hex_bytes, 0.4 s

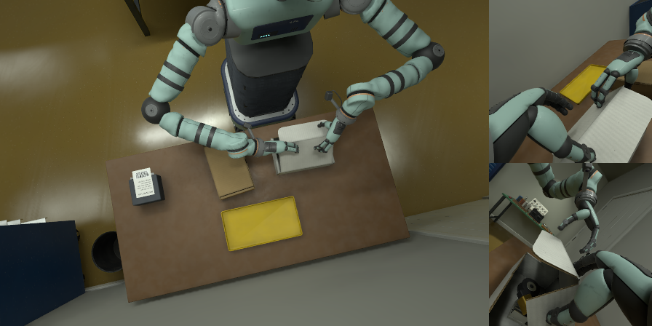R 153 1117 208, 51 86 2, 86 -51 -9, 63, tips 12 2 104, 17 79 106, 3 75 105. L 257 1056 239, -36 93 6, 13 -1 99, 65, tips 12 0 105, 18 -78 106, 3 -78 105. Base. Camera 1975, 0 99 14, 100 0 0

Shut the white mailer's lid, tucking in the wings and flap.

7E17F87EC81080B7DA3EA80080080080080080080080080085681093F74E8155602ED800800800800800800800800800800800800
